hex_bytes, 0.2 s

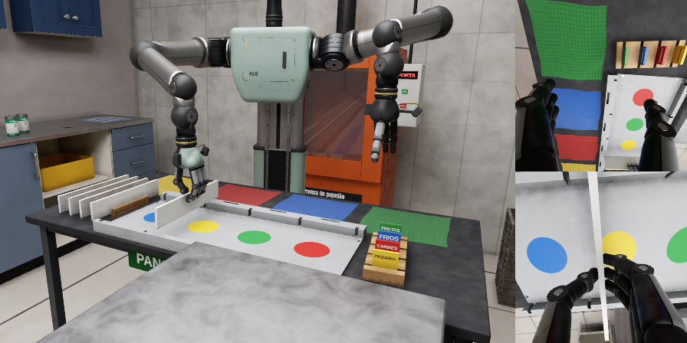R -197 366 1144, 4 100 0, 90 -3 -44, 1, tips 0 -10 144, 23 9 146, 0 9 146, -23 9 146. L 345 222 1103, -1 100 0, -46 -1 -89, 126, tips 0 76 145, 23 -74 147, 0 -74 147, -23 -74 147. Base. Camera 460, 0 25 97, 100 -1 0

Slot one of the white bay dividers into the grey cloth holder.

7FE9DC81A7F680B802FFF800800800800800800800800800800800800800800800800800800000800800800800800800800800800800800800800800800
